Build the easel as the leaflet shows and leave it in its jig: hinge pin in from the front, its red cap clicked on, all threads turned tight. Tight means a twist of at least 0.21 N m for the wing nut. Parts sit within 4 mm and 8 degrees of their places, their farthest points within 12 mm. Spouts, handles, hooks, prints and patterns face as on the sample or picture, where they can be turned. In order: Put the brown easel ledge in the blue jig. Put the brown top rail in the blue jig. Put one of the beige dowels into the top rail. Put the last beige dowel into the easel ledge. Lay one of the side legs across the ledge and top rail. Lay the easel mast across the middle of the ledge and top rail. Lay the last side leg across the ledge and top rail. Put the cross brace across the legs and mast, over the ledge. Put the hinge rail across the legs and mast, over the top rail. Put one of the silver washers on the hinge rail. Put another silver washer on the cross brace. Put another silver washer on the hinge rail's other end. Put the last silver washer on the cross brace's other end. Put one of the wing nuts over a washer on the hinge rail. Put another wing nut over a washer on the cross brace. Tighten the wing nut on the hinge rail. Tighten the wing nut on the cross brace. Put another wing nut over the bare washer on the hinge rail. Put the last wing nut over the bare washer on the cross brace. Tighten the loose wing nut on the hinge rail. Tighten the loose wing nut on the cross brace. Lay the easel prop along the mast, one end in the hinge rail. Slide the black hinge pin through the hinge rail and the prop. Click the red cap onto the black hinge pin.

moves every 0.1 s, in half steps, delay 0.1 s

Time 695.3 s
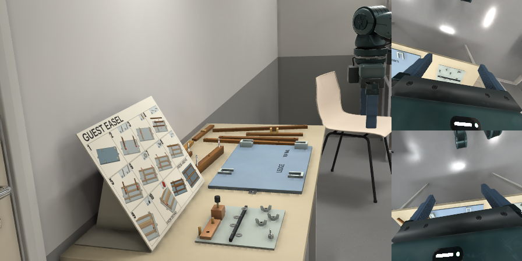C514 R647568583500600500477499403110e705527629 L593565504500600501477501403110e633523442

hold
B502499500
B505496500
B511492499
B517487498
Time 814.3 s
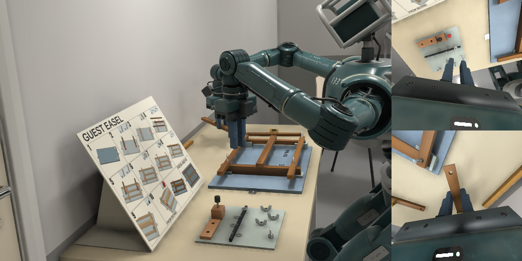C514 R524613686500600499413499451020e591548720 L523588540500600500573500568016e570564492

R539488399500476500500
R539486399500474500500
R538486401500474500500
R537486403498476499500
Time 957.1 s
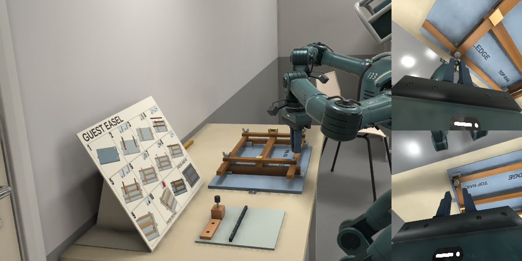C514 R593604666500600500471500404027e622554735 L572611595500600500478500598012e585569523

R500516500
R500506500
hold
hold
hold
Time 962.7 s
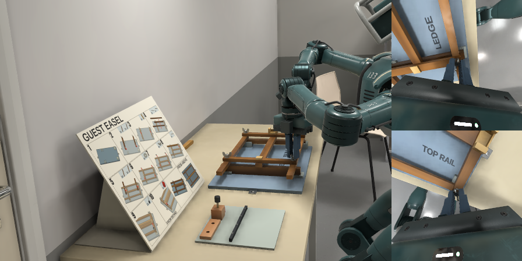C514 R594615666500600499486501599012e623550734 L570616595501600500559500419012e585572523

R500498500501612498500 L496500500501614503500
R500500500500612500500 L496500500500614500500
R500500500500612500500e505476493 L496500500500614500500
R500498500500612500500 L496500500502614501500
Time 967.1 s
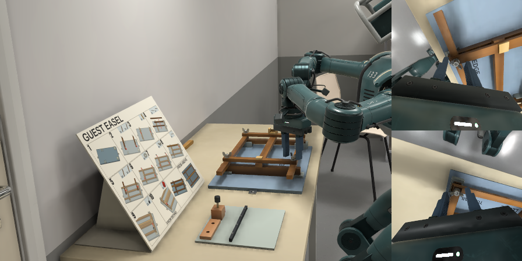C514 R594615666500600499548499412039e621563736 L569616595500600500415500553039e585571522

R500500500500412500500 L500500500500410500500
R500500500500434500461e500506500 L500500500500432500461e501492498
R500500500500460500500 L500500500500458500500
R500500500
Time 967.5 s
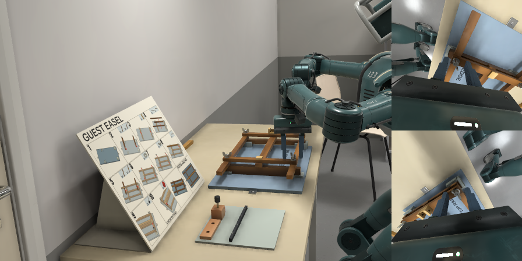C514 R594615666500600499583499445033e621564736 L569616595500600500400500506030e585570522

R500500500500522500500 L500500500500522500500
R500500500500558500500e501488498 L500500500500560500500
R500500500500588500500 L496500500500588500500
R500500500500606500500 L496500500502606501500
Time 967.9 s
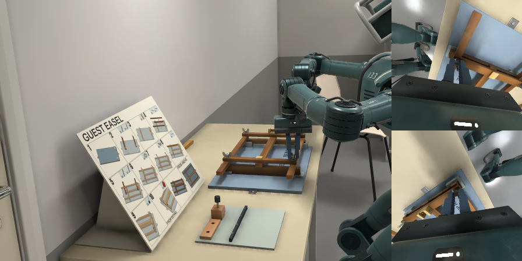C514 R594615666500600499568500426012e621563736 L570616595501600500404501529011e585570523

R500500500500612500500 L496500500502614501500
R500500500500612500500e501488498 L496500500502614501500
R500500500500612500500 L496500500502614501500
R500500500500612500500 L496500498502614501500
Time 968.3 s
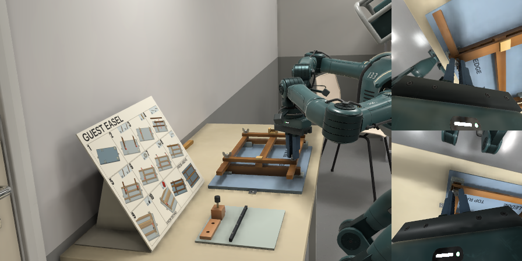C514 R594615666500600499482499402012e621561736 L570616595501600500465501594011e585571523

R500500500500614500500e503484499 L496500498502616501500e500498500
R500500500500614500500 L496500498502616501500
R500500500500614500500 L496500498502616501500
R500500500500614500500 L496500498502614501500
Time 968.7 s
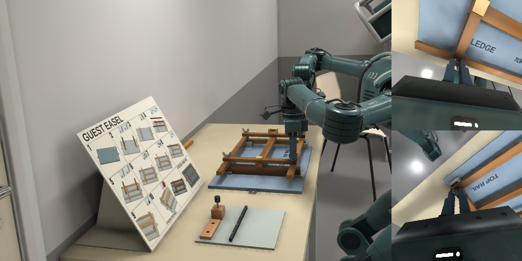C514 R594615666500600499415500447012e621558736 L570616595501600500546500589011e585572523

R500500500500614500500e503484499 L496500498501616503500
R500500500500612500500 L496500498501616503500
R500500500500612500500 L496500498500614500500e498494499
R500500500500614500500 L496500498500614500500
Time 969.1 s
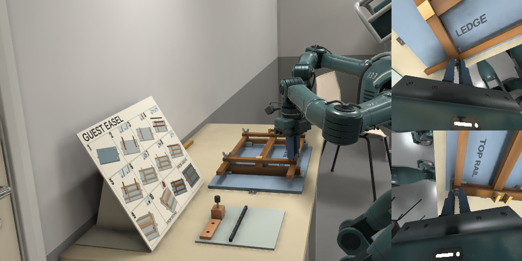C514 R594615666500600500402500518012e622555735 L570616595501600500594499535011e585572523

R500500500500614500500e503480497 L496500498502614501500
R500500500500614500500 L496500498502616501500
R500500500500612500500 L496500498502616501500
R500500500500612500500 L496500498500616500500
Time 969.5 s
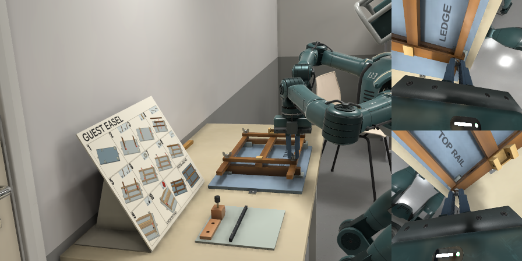C514 R594615666500600500456500590012e622552735 L570616595501600500584499445011e585572523

R500500500500612500500e503482497 L496500498500614500500
R500500500500614500500 L496500498502614501500
R500500500500614500500 L496500498502614501500
R500500500500612500500e506476496 L496500500500614500500e500496500
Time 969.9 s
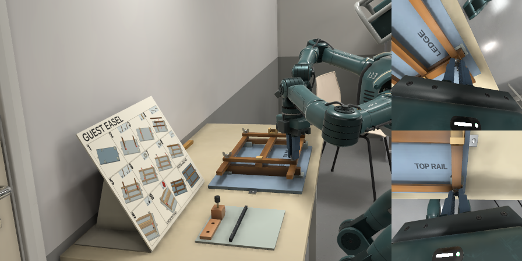C514 R594615666500600500537500593012e623548734 L570616595501600500516500401011e585573523

R500498500500612500500 L496500500500614500500
R500498500500614500500 L496500500502616501500
R500500500500614500500 L496500500502616501500
R500498500500610500500 L496500500502612501500
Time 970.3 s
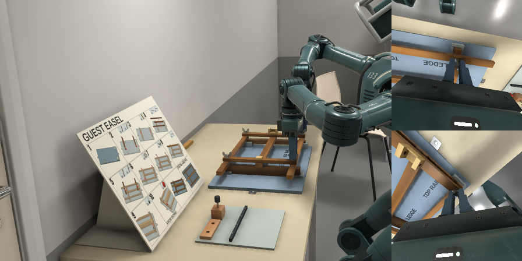C514 R594615666500600500590500544012e624544733 L570616595501600500446500416011e585573523

R500498500500598500500e505478493 L496500500502600501500
R500498500500580500500 L496500500502582501500
R500500500500546500500 L496500500502550501500
R500500500500516500500
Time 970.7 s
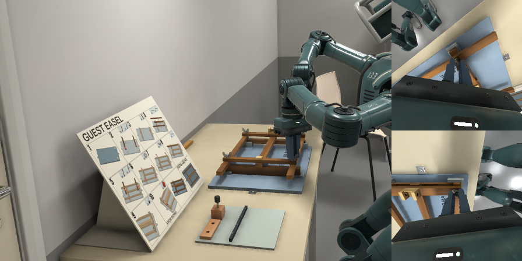C514 R594615666500600500598500479012e625541731 L570616595501600500405501468011e585574523

hold
hold
R500500500500492500528 L496500500499494502528
R500500500500482500500 L496500500499482502500
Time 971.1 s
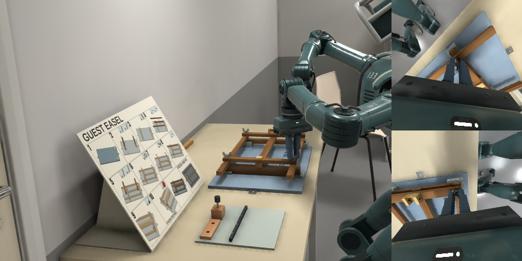C514 R594615666500600500598500480014e625541732 L570616595501600499405500468012e585574523

R500500500500466500500 L496500500502464501500
R500500500500446500500 L500500500502448501500e503494499
R500500500500420500500 L500500500500422500500
R500502500500398500500 L500500500498400499500
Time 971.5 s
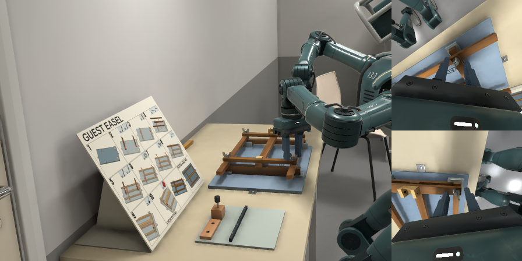C514 R594615666500600499598500519040e624543732 L569616595500600500425500434039e585573523

R500502500500390500500 L500502500498390499500
R500500500500388500500 L500500500499388502500
R500500500500386500500 L500500500499386502500e501492498
R500500500500386500500 L500500500500386500500
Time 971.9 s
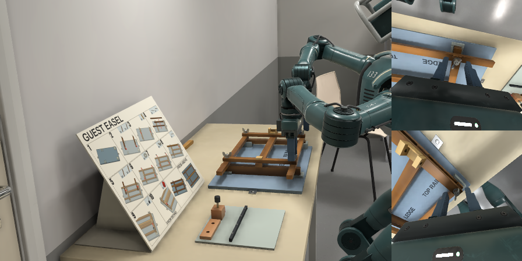C514 R594615666500600499561500579040e623547734 L569616595500600499487499401039e585573523

R500500500500386500500 L500500500500386500500
R498500499500388500500 L500500500500386500500
R500500500500388500500e499514502 L500500500500388500500
R500500500500388500500 L500500500500388500500e500494500
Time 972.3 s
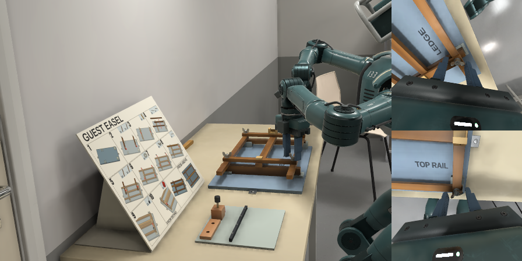C514 R594615666500600500482500598040e622551735 L569616595500600500565500424039e585573523

R500500500500388500500 L500498500500388500500
R500500500500386500500 L500498500499386502500
R500500500500386500500 L500500500498386499500
R500500500500388500500 L500500500500388500500
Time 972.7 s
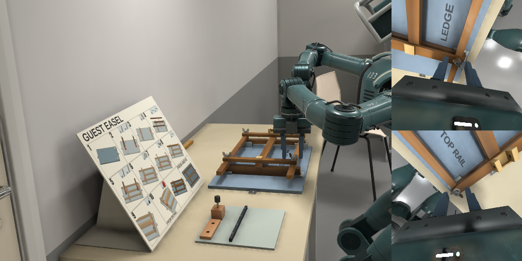C514 R594615666500600500410500543040e622555735 L569616595500600500600500508039e585572523

R500500500498388499500e499512502 L500500500499388502500e501494498
R500500500500388500500 L500502500499388502500
R500500500500388500500 L500500500500388500500
R500500500500388500500 L500500500500388500500
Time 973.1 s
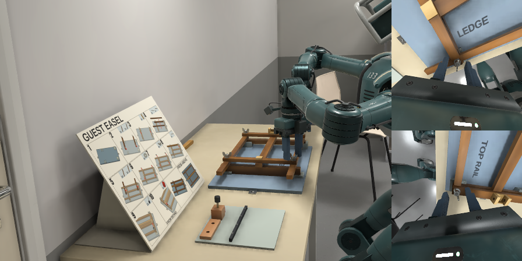C514 R594615666500600500404500473040e621558736 L569616595500600500570500572039e585572522

R500500500500386500500e499508502 L500500500498386499500
R500500500500386500500 L500500500500386500500
R500500500500388500500 L500500500500386500500e500494500
R500502500500388500500 L500500500500386500500
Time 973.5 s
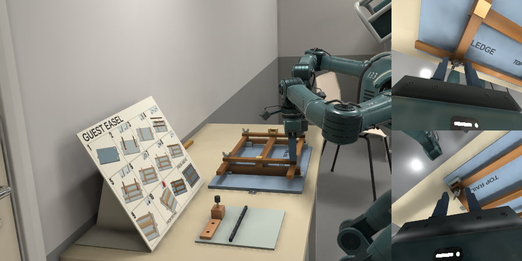C514 R594615666500600499465499406040e621560736 L569616595500600500482500598039e585571522

R500502500500388500500 L500500500498388499500
R500500500500386500500 L500500500498388499500
R500500500500388500500e500508500 L500500500499388502500e500494500
R500500500500392500500 L500500500499392502500
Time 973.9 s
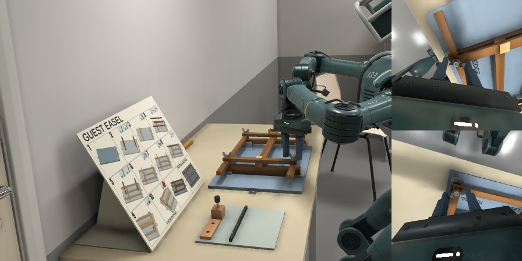C514 R594615666500600499546499411040e621563736 L569616595500600500416500554039e585571522

R500498500500408500500 L501500498500408500500
R500500500500432500461 L500498500500432500461
R500502500500458500500 L500500500500458500500
R500500500500482500500
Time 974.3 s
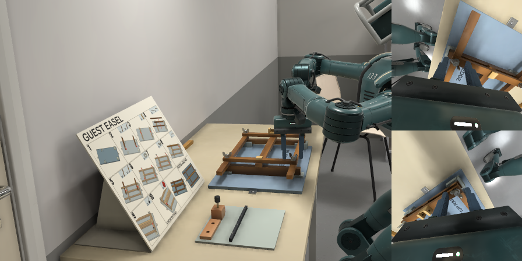C514 R594615666500600499584499447040e621564736 L569616595500600500400500504028e585570522

R500500500500522500500 L500502500500522500500
R500500500500558500500 L500502500500558500500
R500500500500588500500e501486498 L496500500500588500500
R500500500500604500500 L496500500500606500500
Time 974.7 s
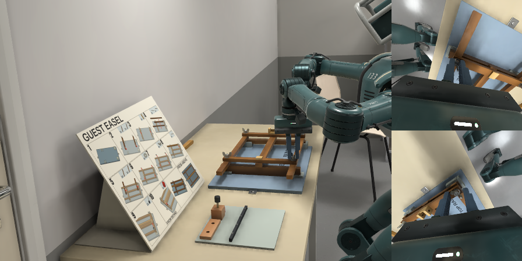C514 R594615666500600499568500426023e621563736 L570616595500600500404500529011e585571522

R500500500500612500500 L496500500500614500500
R500502500500614500500 L497500501502616501500e502498501
R500502500500614500500 L497500501502616501500
R500502500500614500500e501488498 L497500501500616500500
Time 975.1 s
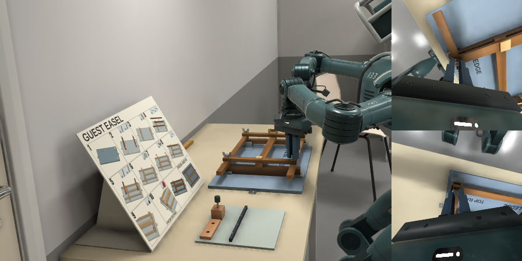C514 R594615666500600500482500402012e621561736 L570616595500600500466500594011e585571522

R500500500500614500500 L498500499500614500500
R500500500500614500500e503484499 L498500499501614498500
R500500500500612500500 L498500499501614498500
R500500500500612500500 L498500499500614500500
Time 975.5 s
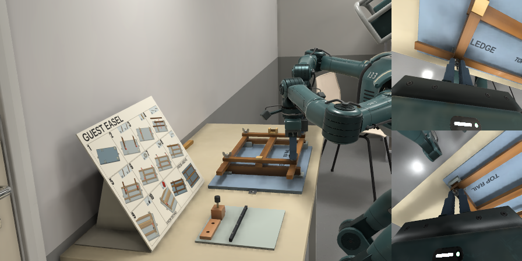C514 R594615666500600500421500439012e621558736 L570616595501600500537500593011e585572523

R500500500500614500500 L496500498502614501500e501496498
R500500500500612500500e503484499 L496500498502614501500
R500500500500612500500 L496500498500614500500
R500500500500612500500 L496500498500612500500
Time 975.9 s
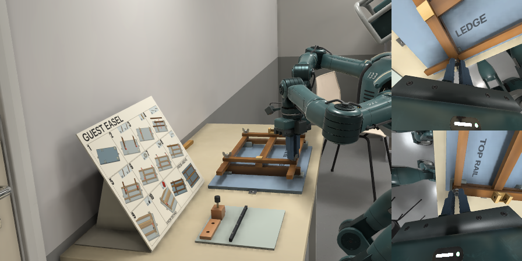C514 R594615666500600500404500528012e622555735 L570616595501600500597499524011e585572523

R500500500500614500500e502486496 L496500498500612500500
R500500500500614500500 L496500498502614501500
R500500500500612500500e503482497 L496500498502614501500
R500500500500612500500 L496500498500614500500
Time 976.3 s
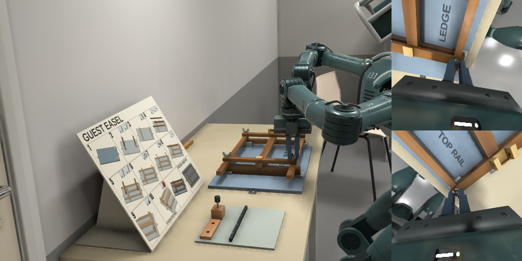C514 R594615666500600500456501590012e622552735 L570616595501600500583499445011e585573523

R500500500500614500500 L496500498500614500500
R500500500500614500500e504480495 L496500498502614501500e501496498
R500500500500614500500 L494500498502614501500
R500500500500612500500 L494500500502614501500
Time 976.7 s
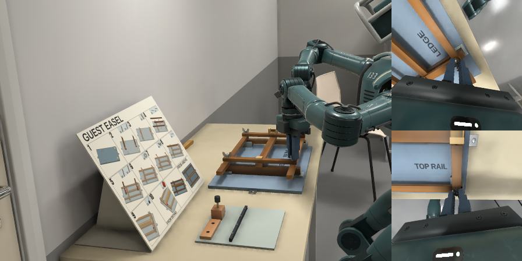C514 R594615666500600499527501596012e623548734 L570616595501600500525500403011e585573523

R500500500500612500500 L494500500502614501500
R500500500500612500500e505476493 L496500500501614503500
R500500500500614500500 L496500500501614503500
R500500500500610500500 L496500500502610501500
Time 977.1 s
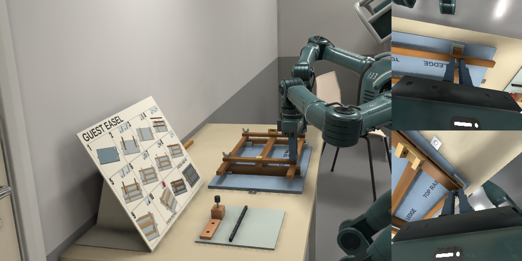C514 R594615666500600499594500535012e624544733 L570616595501600500437500423011e585574523

R500500500500598500500 L496500500502598501500e502494496
R500498500500580500500 L496500500502580501500
R500498500500546500500 L496500500502548501500
R500500500500516500500
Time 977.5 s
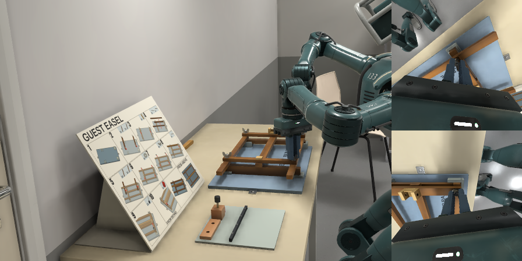C514 R594615666500600499598500479012e625542732 L570616594501600500405501469011e585573523

hold
hold
R500500500500492500528 L496500500499494502528
R500500500500482500500 L496500500499482502500
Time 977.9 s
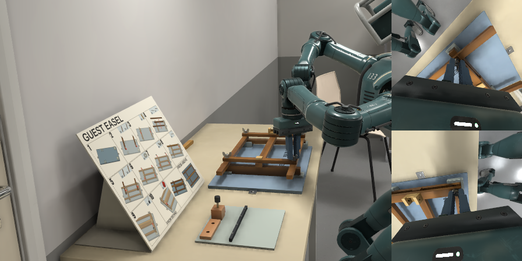C514 R594615666500600499598500480015e625542732 L570616595501600499405501468012e585573523

R500500500500464500500 L496500500502464501500
R500500500500446500500 L500500500502446501500
R500500500500420500500e495510502 L500500500500420500500
R498500499500400500500 L500500500498398499500
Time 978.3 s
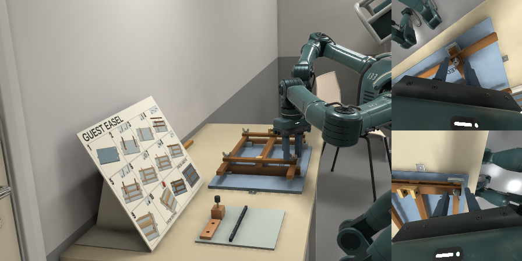C514 R594615666500600499599500511040e624544733 L569616595500600500419500441039e585573523

R498500499500390500500 L500502500498390499500
R500502500500388500500 L500502500499388502500
R499500502500388500500 L500500500499388502500
R500500500500386500500 L502498501500386500500
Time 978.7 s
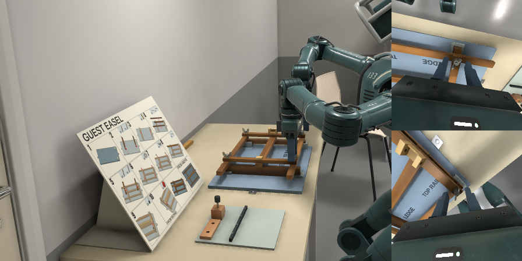C514 R594615666500600500552500585040e623548734 L569616595500600500498500400039e585573523

R500500500500388500500e498512504 L500498500500388500500
R500500500500386500500 L500500500500386500500
R500500500500386500500 L500500500500386500500e501492498
R500500500500388500500 L500500500500386500500
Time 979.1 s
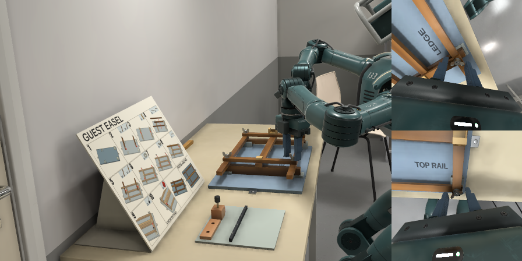C514 R594615666500600500472500596040e622552735 L569616595500600500572500431039e585573523

R500500500500388500500 L500500500500386500500
R500500500498388499500 L500500500500388500500
R500500500498386499500e500512504 L500500500498388499500
R500500500500386500500 L500500500497388501500
